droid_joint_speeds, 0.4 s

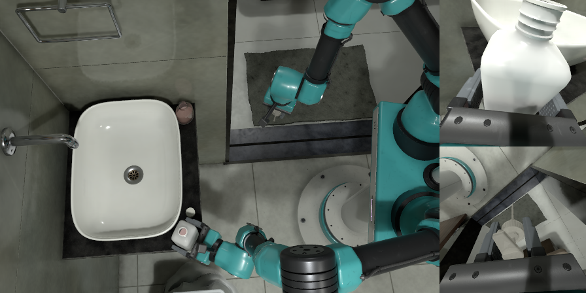R joints -10 39 136 -68 22 2, 484 -154 819, 0 0 -100, 97 -26 1, 33. L joints 13 54 115 -27 -64 -14, 715 292 812, 94 -29 -19, -29 -96 1, 79. Camera 576 433 2077, 6 -32 -94, -99 -15 -1

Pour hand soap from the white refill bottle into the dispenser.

[0.00, 0.00, 0.00, 0.00, 0.00, 0.00, 0.70, 0.00, 0.00, 0.00, 0.00, 0.00, 0.00, 0.22]
